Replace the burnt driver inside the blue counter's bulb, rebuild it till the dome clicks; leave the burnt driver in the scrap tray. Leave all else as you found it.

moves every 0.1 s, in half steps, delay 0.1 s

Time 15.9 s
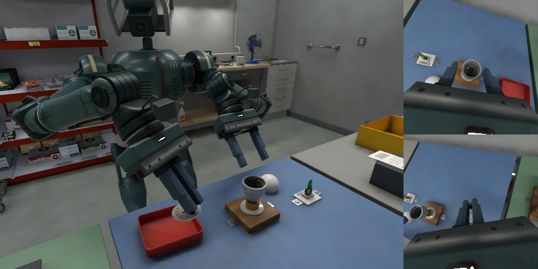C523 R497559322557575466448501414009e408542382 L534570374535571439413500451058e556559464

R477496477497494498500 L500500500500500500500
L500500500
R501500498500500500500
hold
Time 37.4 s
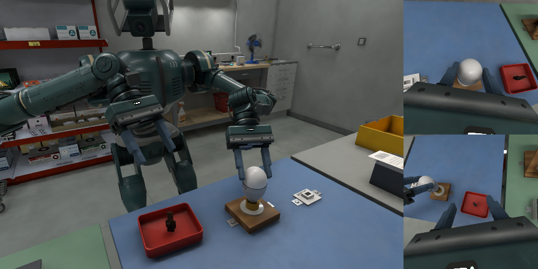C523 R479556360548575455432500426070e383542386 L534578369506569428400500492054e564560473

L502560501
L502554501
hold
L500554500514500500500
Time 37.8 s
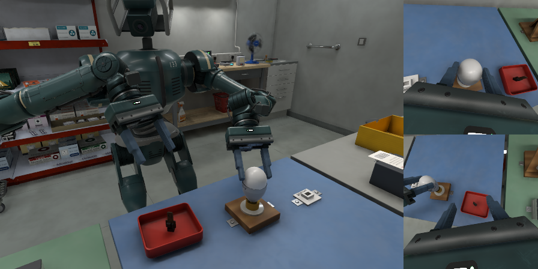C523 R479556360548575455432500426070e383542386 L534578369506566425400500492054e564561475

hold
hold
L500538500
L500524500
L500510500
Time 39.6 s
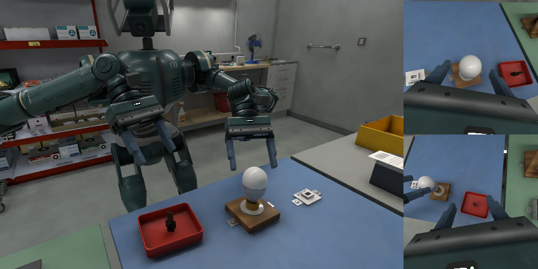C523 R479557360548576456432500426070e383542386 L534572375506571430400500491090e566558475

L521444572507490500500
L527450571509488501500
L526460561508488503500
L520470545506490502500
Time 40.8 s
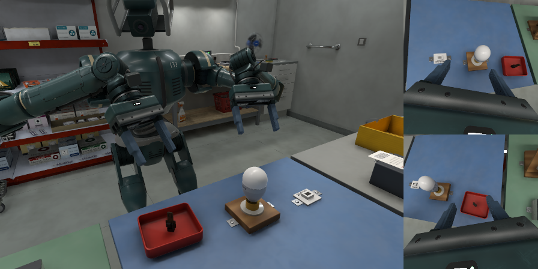C523 R479557360548576456432500426070e383542386 L541558395513576436402500480090e574550484

hold
hold
hold
hold
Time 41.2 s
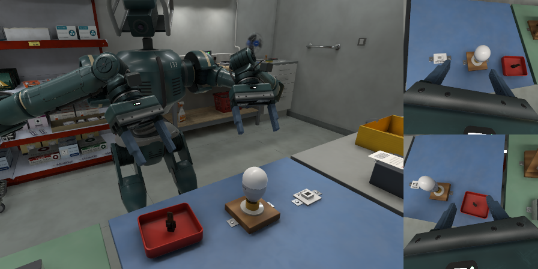C523 R479557360548576456432500426070e383542386 L541558395513576436402500480090e574550484

done
